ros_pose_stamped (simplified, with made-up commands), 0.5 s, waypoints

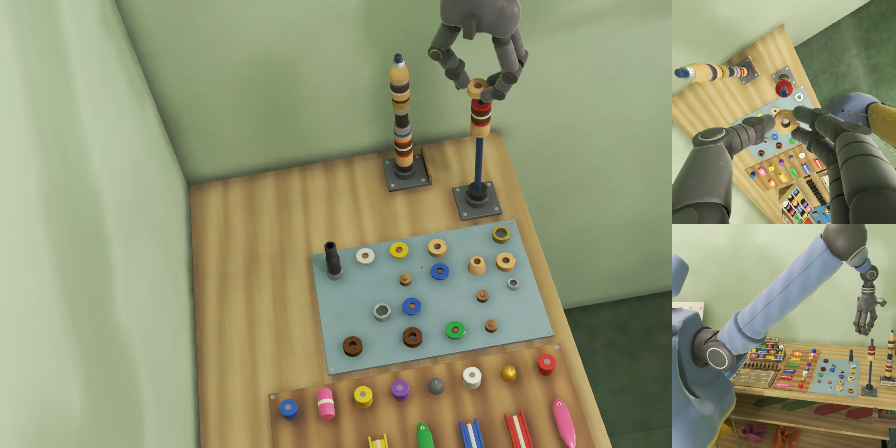R 529 -701 330, 0 0 -100, -89 46 0, 21, tips 0 -23 175, 15 20 177, -15 21 177. Base. Camera 696 201 1220, 5 -60 -80, -99 6 -11
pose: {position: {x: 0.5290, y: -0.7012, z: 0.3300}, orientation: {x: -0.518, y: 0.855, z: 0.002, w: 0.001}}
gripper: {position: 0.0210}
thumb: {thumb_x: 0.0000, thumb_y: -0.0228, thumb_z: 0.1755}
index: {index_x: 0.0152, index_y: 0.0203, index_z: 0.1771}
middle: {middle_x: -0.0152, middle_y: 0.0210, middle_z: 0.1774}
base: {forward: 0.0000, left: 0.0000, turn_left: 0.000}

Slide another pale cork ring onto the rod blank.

pose: {position: {x: 0.5167, y: -0.7339, z: 0.3253}, orientation: {x: -0.446, y: 0.895, z: -0.001, w: 0.000}}
gripper: {position: 0.0061}
thumb: {thumb_x: 0.0000, thumb_y: -0.0097, thumb_z: 0.1708}
index: {index_x: 0.0152, index_y: 0.0106, index_z: 0.1740}
middle: {middle_x: -0.0152, middle_y: 0.0106, middle_z: 0.1742}
